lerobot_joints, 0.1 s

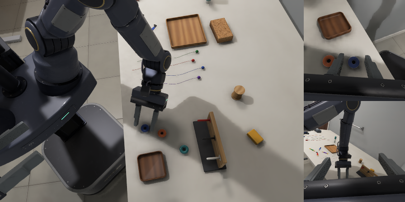R joints -15 17 -14 119 77 74 22, 377 -1 343, 1 100 -7, 91 2 41, 110. L joints 1 44 -42 119 76 59 15, 399 230 32, 29 -65 -70, -91 -41 0, 48. Torso joints 508. Camera 650 107 711, -38 27 -88, 71 70 -10
{"right_j1.pos": -14.5, "right_j2.pos": 16.5, "right_j3.pos": -13.9, "right_j4.pos": 119.4, "right_j5.pos": 76.9, "right_j6.pos": 74.4, "right_j7.pos": 22.2, "right_grip.pos": 100, "left_j1.pos": 0.8, "left_j2.pos": 44.1, "left_j3.pos": -42.4, "left_j4.pos": 118.9, "left_j5.pos": 76.0, "left_j6.pos": 59.1, "left_j7.pos": 15.2, "left_grip.pos": 43, "t1.pos": 507.6}

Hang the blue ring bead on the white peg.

{"right_j1.pos": -14.5, "right_j2.pos": 16.5, "right_j3.pos": -13.8, "right_j4.pos": 119.4, "right_j5.pos": 76.9, "right_j6.pos": 74.5, "right_j7.pos": 22.2, "right_grip.pos": 100, "left_j1.pos": 2.2, "left_j2.pos": 46.1, "left_j3.pos": -41.1, "left_j4.pos": 118.5, "left_j5.pos": 77.7, "left_j6.pos": 58.7, "left_j7.pos": 13.2, "left_grip.pos": 43, "t1.pos": 507.7}
